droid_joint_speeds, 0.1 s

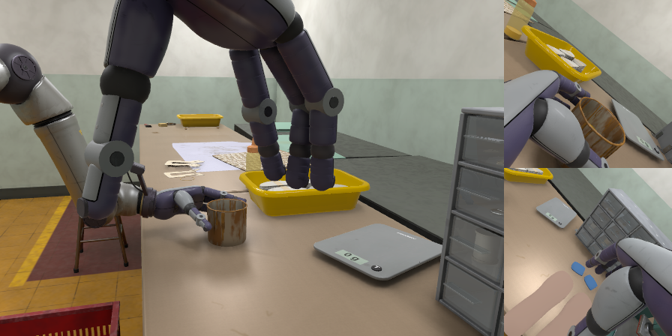R joints -37 23 111 -50 29 49, 498 0 1025, 0 0 -100, 92 39 0, 106, tips 16 -12 136, 28 115 137, 5 116 138, -18 116 134. L joints 47 53 97 -58 -61 84, 599 541 803, 71 -66 -26, -69 -72 -6, 106, tips 17 12 136, 28 -115 137, 5 -116 138, -18 -116 134. Camera 470 -228 1083, 23 95 -22, 97 -23 2

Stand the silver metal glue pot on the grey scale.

[0.00, 0.00, 0.00, 0.00, 0.00, 0.00, 0.00, 0.000, 0.000, 0.000, 0.000, 0.000, 0.000, 0.000, 0.000, 0.000, 0.000, 0.000, 0.000, 0.00, 0.00, 0.00, 0.00, 0.00, 0.00, 0.01, 0.000, -0.049, 0.010, 0.000, 0.050, 0.010, 0.000, 0.040, 0.000, 0.000, 0.040, 0.000]
